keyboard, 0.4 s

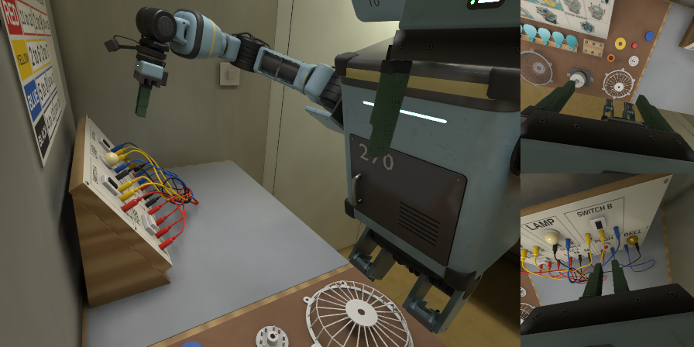R -295 162 707, -23 97 -12, -49 -1 87, 17. L 147 71 195, 0 100 0, -48 0 88, 110. Base. Camera 441, 3 41 91, 100 -7 0

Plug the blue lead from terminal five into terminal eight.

R> d42 r29 s15 k3 j5 z23
